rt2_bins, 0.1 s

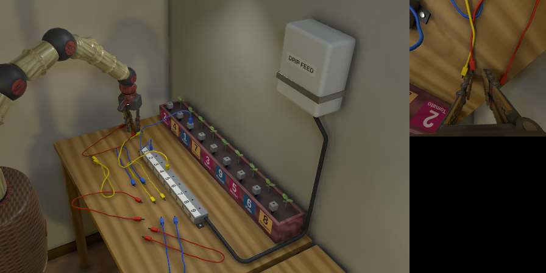R 610 519 24, 8 11 -99, -81 58 0, 25. Base. Camera 344 -1210 1141, 28 78 -56, 95 -31 3

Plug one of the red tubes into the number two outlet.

0 130 125 128 128 128 128 208 128 128 128
